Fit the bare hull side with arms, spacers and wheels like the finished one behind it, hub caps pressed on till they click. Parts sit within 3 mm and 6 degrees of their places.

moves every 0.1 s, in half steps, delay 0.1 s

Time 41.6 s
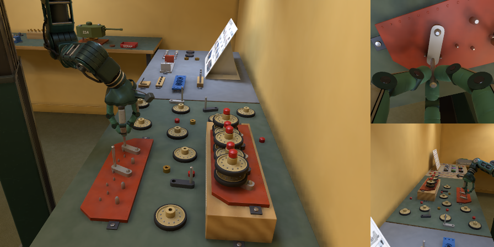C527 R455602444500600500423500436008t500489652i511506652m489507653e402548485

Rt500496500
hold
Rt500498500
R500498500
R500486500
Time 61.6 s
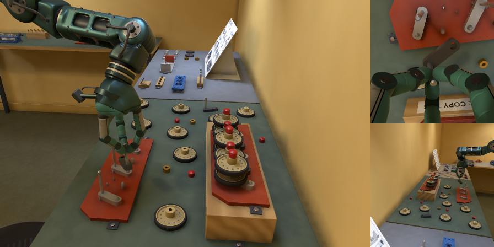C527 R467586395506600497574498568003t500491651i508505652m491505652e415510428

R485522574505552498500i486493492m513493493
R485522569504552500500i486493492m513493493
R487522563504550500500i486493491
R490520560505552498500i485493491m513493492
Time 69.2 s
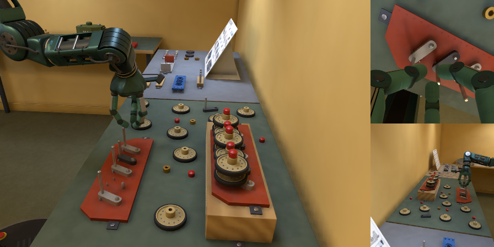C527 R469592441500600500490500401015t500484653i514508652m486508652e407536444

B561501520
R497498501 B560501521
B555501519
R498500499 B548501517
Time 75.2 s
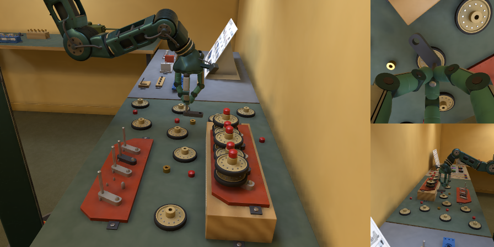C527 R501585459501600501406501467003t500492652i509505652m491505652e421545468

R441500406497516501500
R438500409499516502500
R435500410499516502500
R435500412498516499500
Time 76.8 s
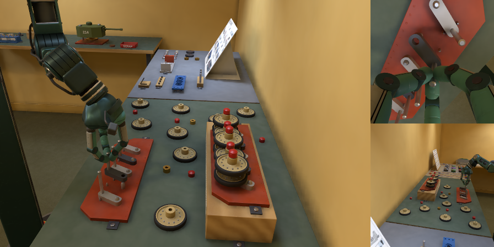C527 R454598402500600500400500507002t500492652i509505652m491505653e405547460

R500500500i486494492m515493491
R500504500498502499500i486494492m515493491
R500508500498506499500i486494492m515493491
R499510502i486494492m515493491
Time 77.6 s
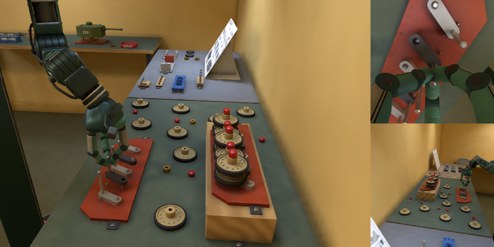C527 R454601402500600499400500509002t500492652i509505652m491505653e404547461

R498510499i486494492m515493491
R496510500i486494492m515493491
R496510500i486494492m515493491
R497510501i486494492m515493491
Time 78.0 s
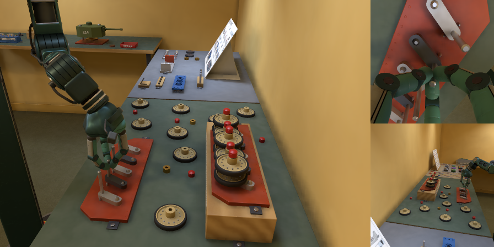C527 R454604402500600499400500509002t500492652i509505652m491505653e404547462

R497510501i486494492m515493491
Ri486494492m515493491
Ri486494492m515493491
R501500498i486495492m515493491
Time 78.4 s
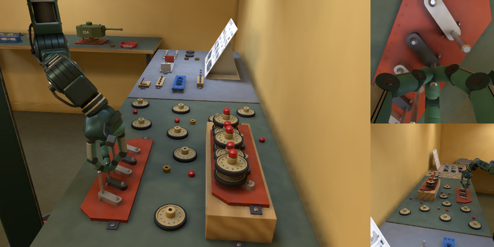C527 R453606402500600499400500509002t500492652i509505652m491505653e404547462

Ri486495492m515493491
Rt500507496i489496494m512495493
Rt500502499i496499498m504498498
Rt500499500i501500500m499500500
Rt500499500i501501500
Rt500498500i501501500m499501500
Rt500497500i502501500m499501500
Rt500494500i504502500m496502499
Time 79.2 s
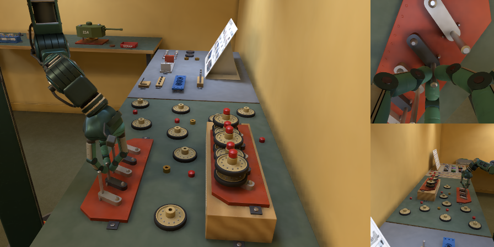C527 R453606402500600499400500509008t500490652i511506652m488507653e404547462

Rt500494500
Rm498501499
hold
hold
R499490502
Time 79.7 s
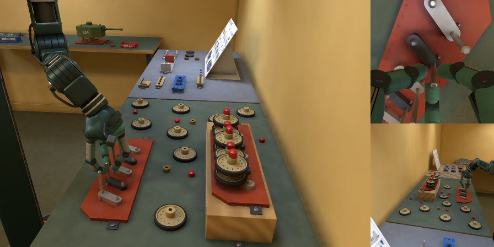C527 R453606402500600499400500509016t500484652i514508652m485508652e404547462

R499478502
R503466503
R511462504t500497500i503502500m498501500
R529476513t500492500i507504500m493504500
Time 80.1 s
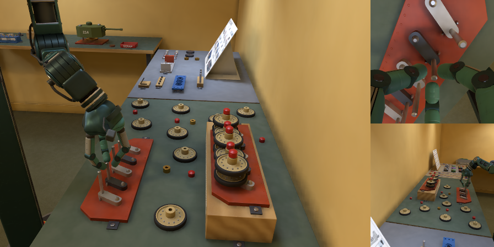C527 R454600402500600499400500509017t500484652i514508652m485508652e404547462

R551492523502498501500
R571500533502496501500
R583504540500496500500
R587516543
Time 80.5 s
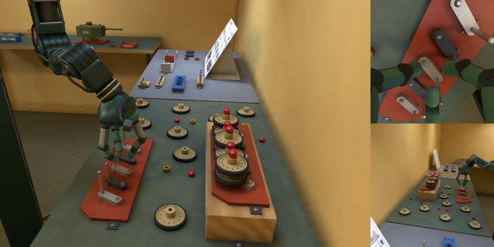C527 R466598408500600500400500507032t500476652i521512652m479512652e409546461

R583530541500496500500
R577544535
R567550531499498497500
R549540523499498497500
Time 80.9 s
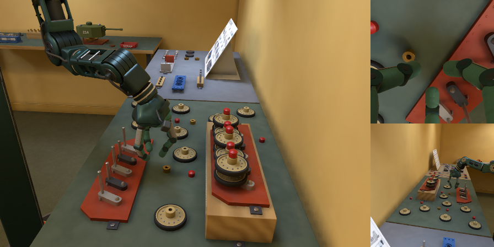C527 R484606416499600500400499505032t500476652i521512652m479512652e417545459

R529524513
R512512507
hold
hold
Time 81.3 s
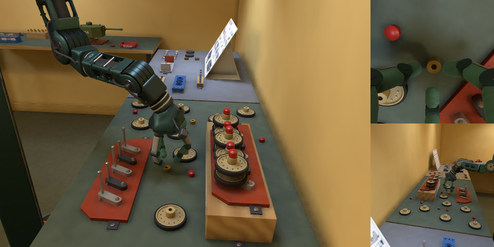C527 R490611419500600499400500504032t500476652i521512652m479512652e419544459

hold
hold
R499510497
R497522497
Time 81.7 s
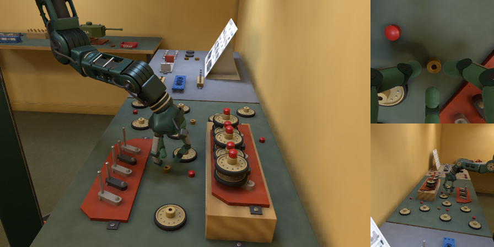C527 R490611419500600499400500504032t500476652i521512652m479512652e419544459

R497530497
R498530499t500503500i498499500m501499500
R500522500t500505500i496498500m503498500
R500512500
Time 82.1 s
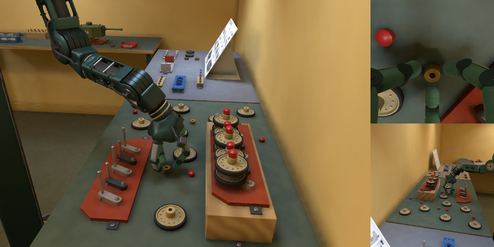C527 R489617418500600499400500504030t500477652i520512652m479512652e420543458

Rt500505500i496498500m503498500
Rt500505500i496498500m503498500
Rt500505500i496498500m503498500
Rt500505500i496498500m503498500
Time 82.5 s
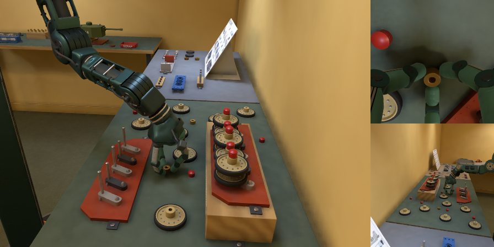C527 R489618418500600499400500504020t500484652i516509652m483510652e420543458

Rt500500499i496497500m501499500
R500498500t500503499i496498498m503498499
R496488499t500507497i491495495m509495496
R489474496t500511495i487493492m514492493
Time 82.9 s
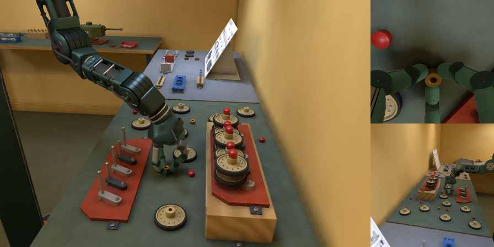C527 R489618418500600499400500504017t500485652i514508653m483510653e420544458

R469452486m514492492
R449432477
R436428472
R429434467502500501500
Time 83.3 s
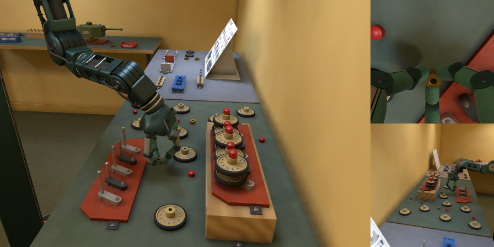C527 R481606415501600499400501504014t500487652i513507652m484509652e413546460

R422446463
R417460460
R416478462
R421492464
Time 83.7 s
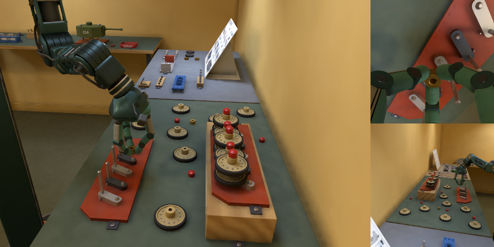C527 R463595407501600500400501504014t500487652i513507652m484509652e406547461

R445498475
R467500486
R486502493
hold
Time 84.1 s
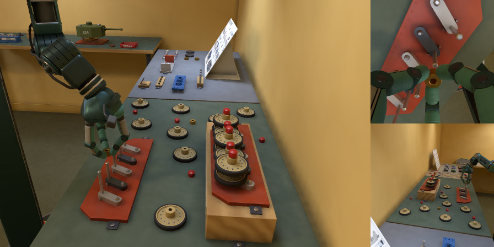C527 R452595402501600500400501504014t500487652i513507652m484509652e404547461

hold
Ri488495494
Ri488495494
R502506501i488495493m514491492
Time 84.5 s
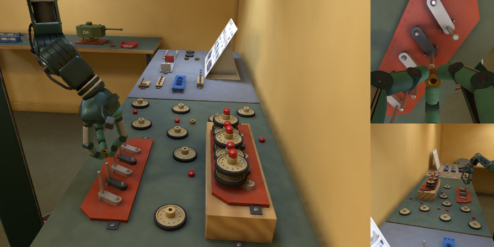C527 R452595402500600500400500504014t500487652i513507652m484509652e404547460

R504514500i488495494
R504518500i488495494
R503518499i488495494m513492493
R500516500i488495494m514491493
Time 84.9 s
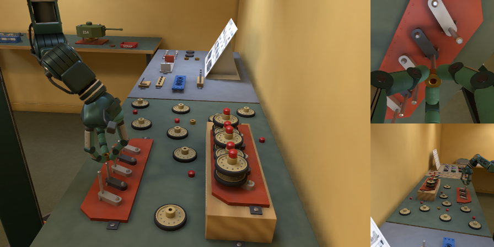C527 R453598402500600500400500504014t500487652i513507652m484509652e404547460

R499514502i488495494m514491492
R500514500i488495494m514491492
R500514500i488495494m514491492
Ri488496494m514491492
